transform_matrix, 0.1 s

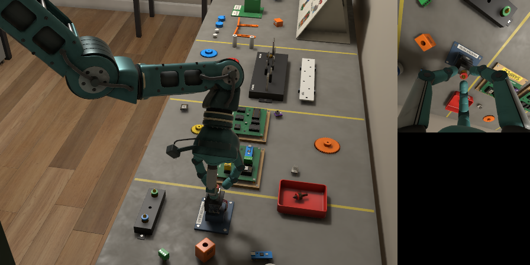R 461 177 95, 0 1 -100, -3 100 1, 28, tips 0 -23 152, 19 11 152, -20 11 152. Base. Camera 616 -597 839, -19 77 -61, 97 24 0
matrix: -1.000 -0.026 0.003 0.461 -0.026 1.000 0.013 0.177 -0.003 0.012 -1.000 0.095; gripper: 0.028; thumb: 0.000 -0.023 0.152; index: 0.019 0.011 0.152; middle: -0.020 0.011 0.152
base: 0.000 0.000 0.000

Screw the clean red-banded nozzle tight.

matrix: -0.866 -0.500 0.001 0.460 -0.500 0.866 0.005 0.176 -0.003 0.004 -1.000 0.095; gripper: 0.029; thumb: 0.000 -0.022 0.152; index: 0.020 0.012 0.152; middle: -0.020 0.012 0.152
